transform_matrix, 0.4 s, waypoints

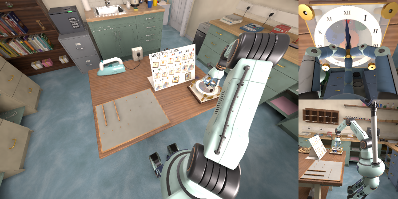R 350 -468 112, 0 0 -100, -59 -81 0, 11, tips 0 -14 132, 13 6 133, -11 7 132. Base. Head -24 55. Camera 41 181 679, 52 -23 -82, -41 -91 0
matrix: 0.808 -0.589 -0.003 0.350 -0.589 -0.808 -0.003 -0.468 -0.001 0.004 -1.000 0.112; gripper: 0.011; thumb: 0.000 -0.014 0.132; index: 0.013 0.006 0.133; middle: -0.011 0.007 0.132
base: 0.000 0.000 0.000
head: -0.420 0.960

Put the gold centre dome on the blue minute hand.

matrix: 0.808 -0.589 -0.003 0.350 -0.589 -0.808 -0.003 -0.468 -0.001 0.004 -1.000 0.123; gripper: 0.019; thumb: 0.000 -0.018 0.132; index: 0.016 0.008 0.133; middle: -0.014 0.009 0.132
head: -0.418 0.958
